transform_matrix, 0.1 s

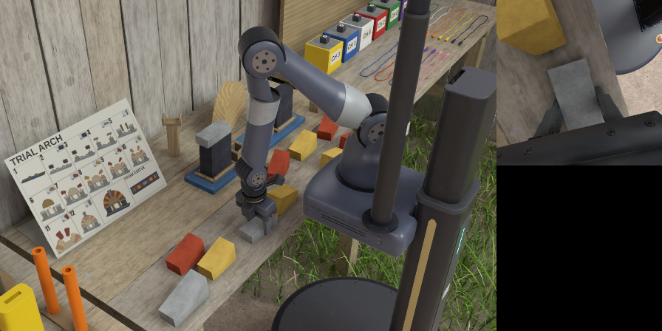R 280 187 18, -2 -18 -98, -100 8 0, 50. Base. Camera -467 1276 1197, 47 -65 -59, -81 -59 1
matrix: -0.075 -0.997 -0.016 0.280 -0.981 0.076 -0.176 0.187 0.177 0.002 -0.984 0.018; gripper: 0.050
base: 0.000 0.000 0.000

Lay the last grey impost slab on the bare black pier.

matrix: -0.075 -0.997 -0.015 0.280 -0.982 0.076 -0.175 0.187 0.176 0.001 -0.984 0.040; gripper: 0.041
